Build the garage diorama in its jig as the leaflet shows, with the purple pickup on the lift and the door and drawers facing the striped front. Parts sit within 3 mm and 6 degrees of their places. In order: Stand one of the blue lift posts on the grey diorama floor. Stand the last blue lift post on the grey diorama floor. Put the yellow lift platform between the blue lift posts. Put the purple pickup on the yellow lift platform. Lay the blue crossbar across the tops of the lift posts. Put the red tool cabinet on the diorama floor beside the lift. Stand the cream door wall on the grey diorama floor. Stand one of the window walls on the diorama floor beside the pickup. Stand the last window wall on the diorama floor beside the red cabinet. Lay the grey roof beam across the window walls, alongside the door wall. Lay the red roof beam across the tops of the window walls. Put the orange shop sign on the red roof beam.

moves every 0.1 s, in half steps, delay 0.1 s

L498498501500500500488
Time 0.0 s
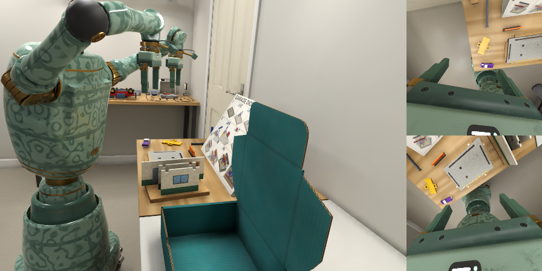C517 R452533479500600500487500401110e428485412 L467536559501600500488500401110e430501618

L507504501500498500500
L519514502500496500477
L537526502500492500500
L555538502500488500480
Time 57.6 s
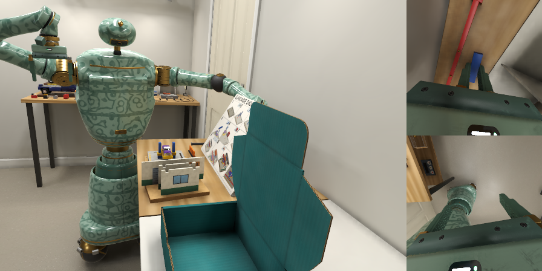C517 R353533503499600501409500459110e285500507 L561603531500600500410500457017e521531589

L500448500500496500500
L498418501500492500500
L496400502500490500500e502450508
L496390502500488500500e500446504
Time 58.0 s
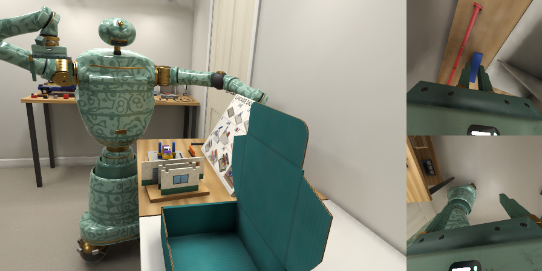C517 R353533503499600501409500459110e285500507 L560590531500600500412500453017e521524591

L496388500500486500500
L493390499500486500500
L489390501501486502500
L485390501503484501500
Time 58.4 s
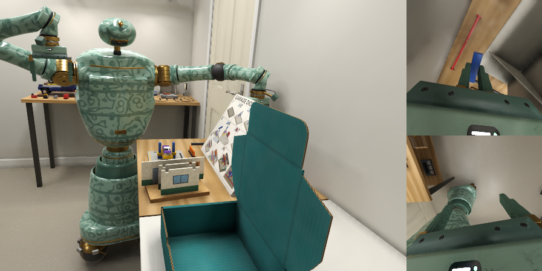C517 R353533503499600501409500459110e285500507 L560569530500600499416500446017e520516592

L480390496502482499500
L473392495500482500500
L462400496500480500500
L445414496500476500500
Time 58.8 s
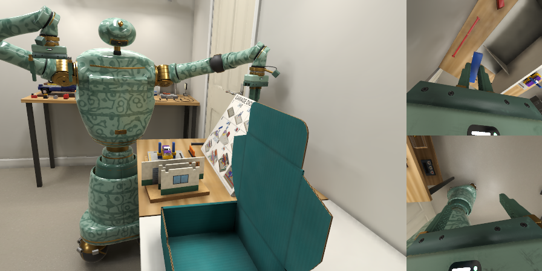C517 R353533503499600501409500459110e285500507 L555545530500600499424500435017e517506590

L427436491501474502500
L411470486501472502500e489462514
L401502479501472502500
L397524475501472502500
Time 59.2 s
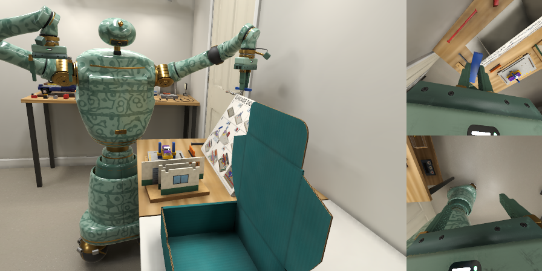C517 R353533503499600501409500459110e285500507 L538532527501600500440500420017e514495593

L398534469501472502500e499502494
L400538464499472503500
L402540459499472503500
L404536453499472503500
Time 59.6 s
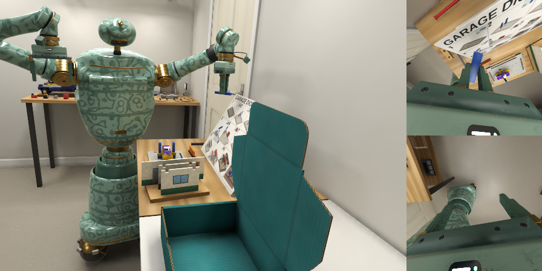C517 R353533503499600501409500459110e285500507 L516538520501600500458500409017e513494590

L404532449498472501500
L407526445498472501500
L408518443498470501500
L407508441498470501500
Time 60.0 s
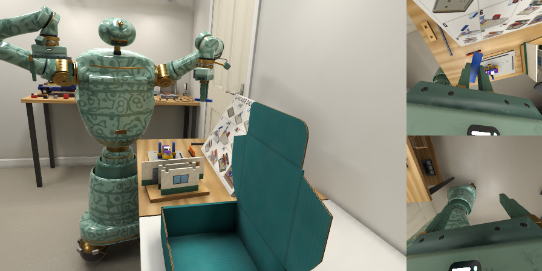C517 R353533503499600501409500459110e285500507 L496544508501600500478500402017e506491578

L409504440498470501500e454496429
L410516439498468501500e454506429
L419538444499468503500
L439566456498472501500
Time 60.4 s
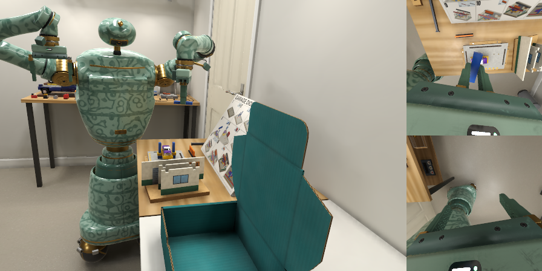C517 R353533503499600501409500459110e285500507 L476547495501600500502500400017e495490563

L457590470498474501500
L473602482498478501500
L484600490498482501500
L492584497498488501500
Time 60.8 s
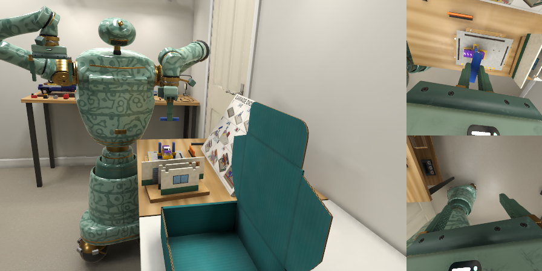C517 R353533503499600501409500459110e285500507 L468566489501600500520500402017e492498555

L497564499498492501500
L500542500
L499526503
L499516503
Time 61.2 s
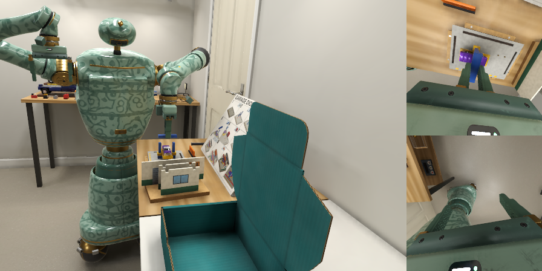C517 R353533503500600501409500459110e285500507 L467578489500600500526500403017e493503553

L500510500
L500504500
hold
hold
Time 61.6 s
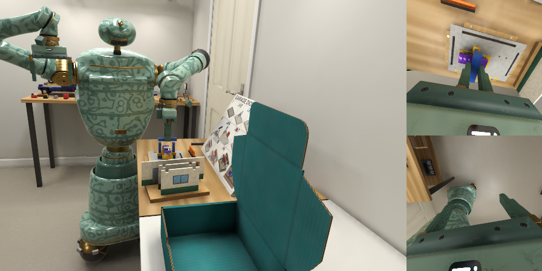C517 R353533503500600501409500459110e285500507 L467581489500600500526500403017e493504553

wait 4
L498500501
L497502499
L496504500502502499500
L498506501
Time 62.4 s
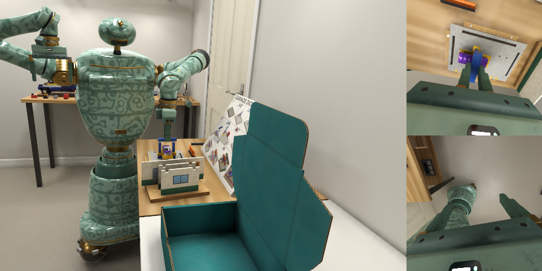C517 R353533503500600501409500459110e285500507 L467581489500600500525500403017e493504553

L501508502500500500500
L501508502
L498508501
L498508501
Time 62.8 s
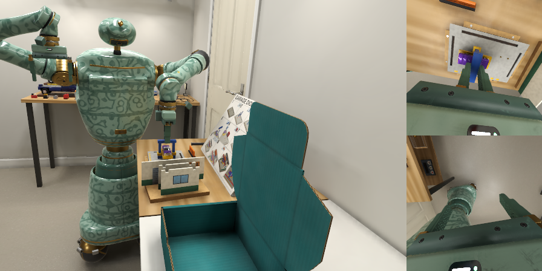C517 R353533503499600501409500459110e285500507 L467583489500600500525500403017e493505552

L500506500
hold
L501500502
hold
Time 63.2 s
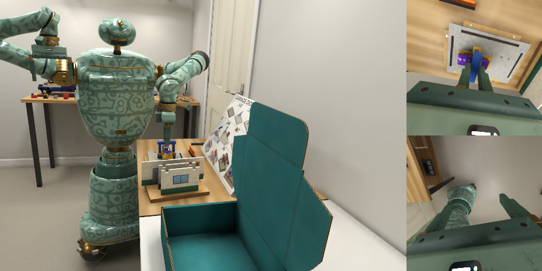C517 R353533503500600501409500459110e285500507 L467584489500600500525500403017e493506552

hold
L500500500500500500514
hold
hold
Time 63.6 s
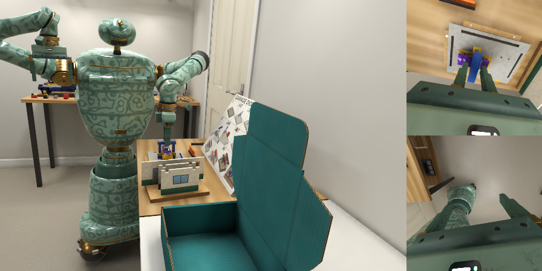C517 R353533503500600501409500459110e285500507 L467584489500600500525500403031e493506552

hold
L499490503
L501476502
L501454502
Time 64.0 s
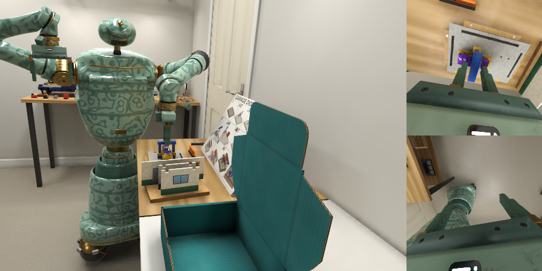C517 R353533503500600501409500459110e285500507 L467582489500600500525500403031e493505553

L499432503
L501414502
L507404497
L511402495500500500527
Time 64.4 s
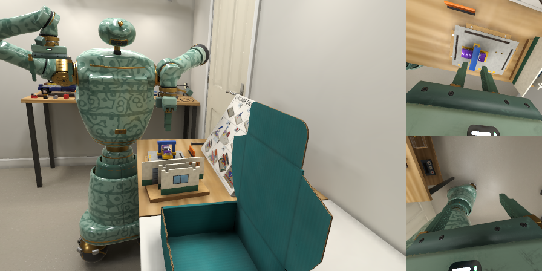C517 R353533503500600501409500459110e285500507 L468564489500600500525500403031e492496556

L508404494
L503416496
L495438503
L491462504
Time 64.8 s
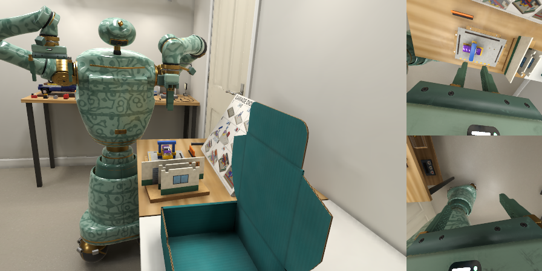C517 R353533503500600501409500459110e285500507 L468546488500600500525500403049e489489558

L491482504
L493494503
L497500504
hold
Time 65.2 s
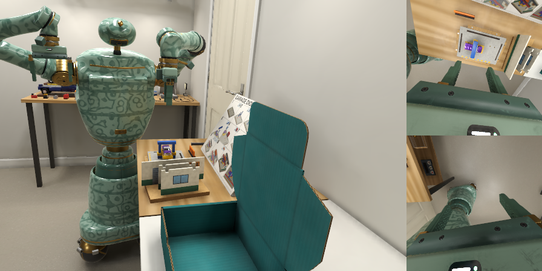C517 R353533503500600501409500459110e285500507 L467544489500600500525500403058e488488558

hold
hold
B499503496
B497513485
B494527470
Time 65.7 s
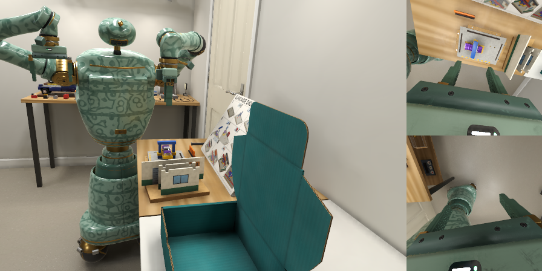C517 R353533503500600501409500459110e284500508 L467544489500600500524500403058e488488558

B492537459
B491541455
B492538458
B494529467
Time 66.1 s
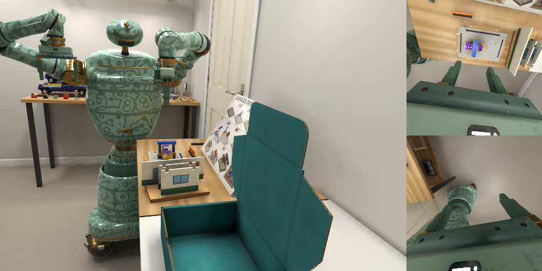C517 R354533518500600501404500471110e287500533 L465544489500600500512500401058e495488554

B496516482
B500509491
B506513487
B512525474
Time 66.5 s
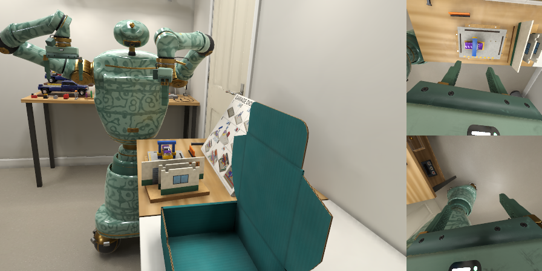C517 R355533523500600501403500476110e289500540 L464544488500600500506500400058e498488551

B516535464
B518540460
B517538461
B514532468
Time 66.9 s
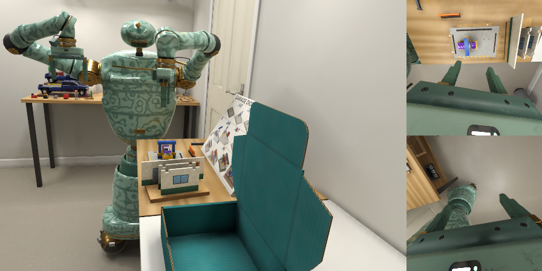C517 R360533524500600501401500485110e295500547 L466544479500600500497500400058e505488540

B509521479
B503509491
hold
hold
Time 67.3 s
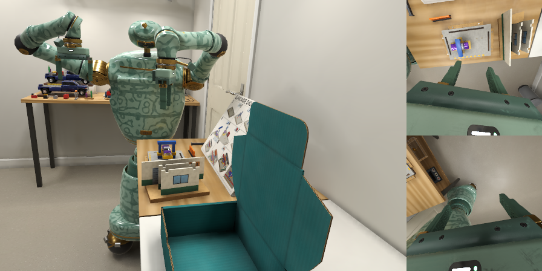C517 R364533525500600501400500492110e301500553 L467545473500600500490500400058e509488531

hold
hold
hold
hold
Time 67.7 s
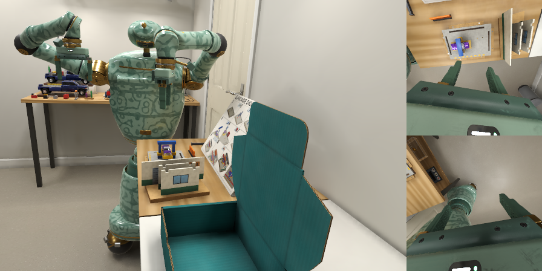C517 R364533525500600501400500492110e301500553 L466544473500600500490500400058e509488532

hold
hold
L507484505500502500500
L519470511500506500500
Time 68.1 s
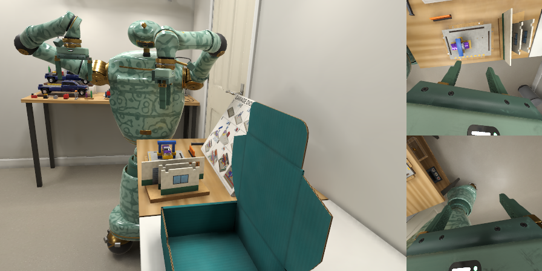C517 R364533525500600501400500492110e301500553 L467543474500600500490500401058e510487532

L546472522500514500500
L575484530500522500500
L594494532500526500500
L601502529500528500500
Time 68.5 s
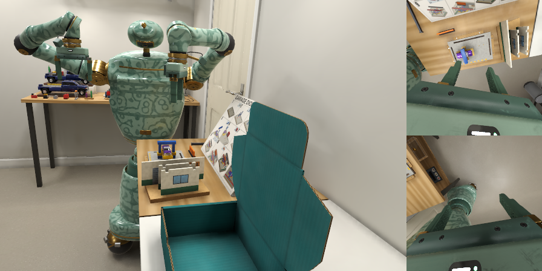C517 R364533525500600501400500492110e301500553 L481539479500600499476499403058e523487539

L606504522502532499500
L606502513502534499500
L607500501500534500500
L608496494500536500500
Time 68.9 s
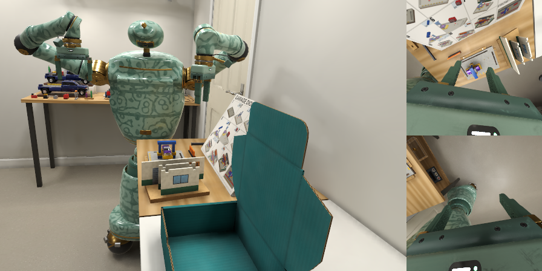C517 R364533525500600501400500492110e301500553 L504540482499600499452499412058e537493546

L608490490502538499500
L605484487501538497500
L600482487499536498500
L599478489500538500500
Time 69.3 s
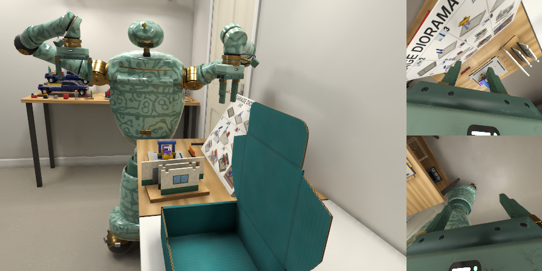C517 R364533525500600501400500492110e301500553 L528537479500600500430500429058e542498548

L597474493500538500500
L591472496499536498500
L588472502498538496500
L581474507499538498500
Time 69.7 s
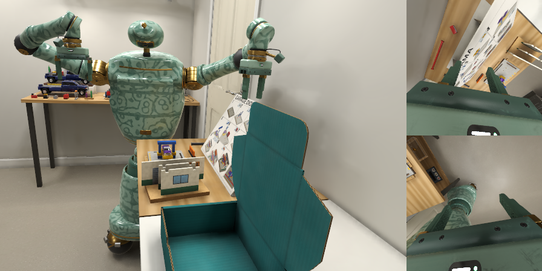C517 R364533525500600501400500492110e301500553 L548532479499600500412499452058e542500547

L572490512499536498500
L562510512499538498500
L553534512499538498500
L542556513499538498500
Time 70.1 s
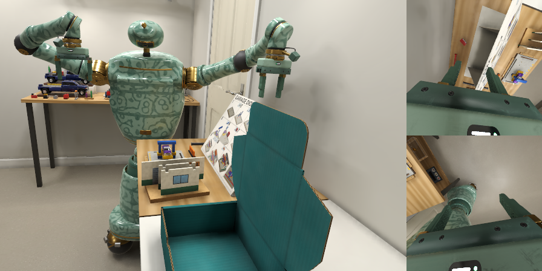C517 R364533526500600501400500492110e301500553 L562534481499600500402499479058e544504547

L533576513499538498500
L525592510500536500500
L517602507500534500500
L512606505500532500500
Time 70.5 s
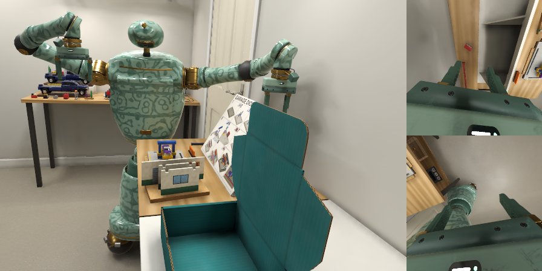C517 R364533525500600501400500492110e301500553 L568554484500600500400500506058e551516552

L509606505500530500500
L506602504500528500500
L504594503498524501500
L501578502498518501500
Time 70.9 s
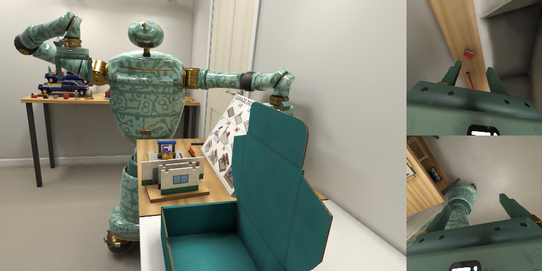C517 R364533525500600501400500492110e301500553 L570576484500600500404500527058e554527554

L498562501500514500500
L498546501500512500500
L500524500
L501506502
